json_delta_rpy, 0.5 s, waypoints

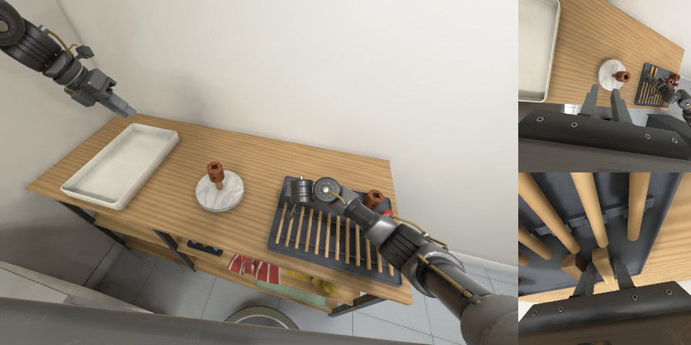R 604 -115 24, 52 -10 -85, 19 98 0, 33. L 593 426 392, 27 -36 -89, -19 -93 32, 24. Base. Camera 127 7 727, 64 6 -77, 9 -100 0

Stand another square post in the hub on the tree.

{"right": {"position": {"x": -0.5, "y": 0.0, "z": 6.1}, "rotation": {"roll": 0.0, "pitch": -0.5, "yaw": 0.0}, "grip": 0.00}, "left": {"position": {"x": -0.1, "y": -0.1, "z": 0.1}}}
